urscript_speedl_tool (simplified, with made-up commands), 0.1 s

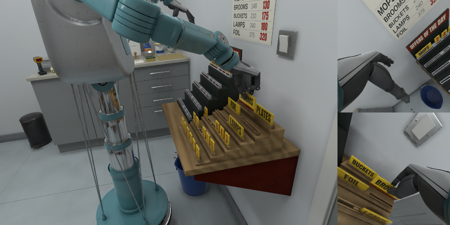R 253 292 715, 9 100 1, 99 -9 6, 0, tips 15 39 124, 17 54 125, 6 44 70. L 67 82 1262, 0 100 0, -99 0 -16, 96, tips 15 12 123, 21 -106 124, 4 -106 125. Base. Camera 479, -4 42 91, 100 9 0

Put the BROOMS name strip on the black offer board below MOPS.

right: speedl(in_tool([0.214, -0.024, -0.089, 0.00, 0.00, 0.00]), a=5)
right: rq_move(255)
right: set_thumb([0.000, 0.000, 0.000])
right: set_index([0.000, 0.000, 0.000])
right: set_middle([0.000, 0.000, 0.000])
left: speedl(in_tool([0.000, 0.000, 0.000, 0.00, 0.00, 0.00]), a=5)
left: rq_move(0)
left: set_thumb([0.000, 0.000, 0.000])
left: set_index([0.000, 0.000, 0.000])
left: set_middle([0.000, 0.000, 0.000])
set_base([0.000, 0.000, 0.00])
